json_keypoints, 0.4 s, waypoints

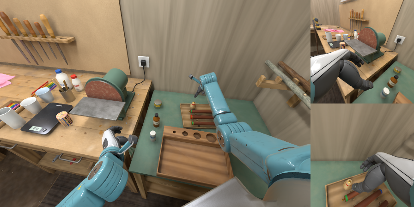R 583 -530 162, 29 9 -95, 30 -95 0, 55, tips 15 12 125, 21 82 125, 4 81 125. L 405 -27 247, 44 -60 -67, -80 -60 0, 63, tips 15 -8 125, 21 -86 126, 4 -86 125. Base. Head -22 44. Camera 113 -31 675, 67 -27 -69, -38 -93 0
{"right": {"points": [547.9, -540.9, 275.9, 571.9, -494.3, 161.7, 594.4, -565.4, 161.7], "thumb": [15.1, 12.0, 124.6], "index": [21.1, 81.9, 125.4], "middle": [4.1, 81.4, 125.4]}, "left": {"points": [351.3, 45.1, 327.1, 371.4, -51.3, 246.9, 437.8, -2.0, 246.9], "thumb": [14.7, -8.0, 124.8], "index": [21.1, -85.6, 125.9], "middle": [4.2, -85.9, 125.4]}, "base": [0.0, 0.0, 0.000], "head": [-0.386, 0.768]}

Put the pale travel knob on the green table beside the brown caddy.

{"right": {"points": [549.0, -541.1, 209.4, 573.0, -494.5, 95.2, 595.5, -565.7, 95.3], "thumb": [15.4, 12.2, 124.6], "index": [21.1, 80.9, 125.4], "middle": [4.1, 80.5, 125.4]}, "left": {"points": [351.1, 44.9, 260.8, 371.0, -51.6, 180.7, 437.8, -2.0, 180.7], "thumb": [14.8, -7.6, 124.8], "index": [21.1, -85.9, 125.9], "middle": [4.2, -86.3, 125.8]}, "base": [0.0, 0.2, 0.000]}
